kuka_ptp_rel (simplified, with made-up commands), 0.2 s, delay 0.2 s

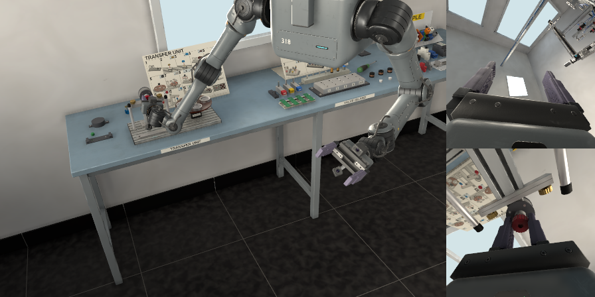R joints 7 38 -29 27 78 -66 78, 146 -811 996, -50 -86 1, 84 -49 25, 31. L joints -37 9 6 126 0 17 36, 422 290 1199, 96 -6 28, 18 90 -40, 94. Torso joints 619. Base. Camera 1270 688 1871, -61 -57 -55, -64 77 -9

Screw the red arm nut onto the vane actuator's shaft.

R: PTP_REL {A1 0.31, A2 -0.29, A3 1.08, A4 -0.49, A5 -0.26, A6 0.97, A7 4.11}
R: GRIP(0.3)
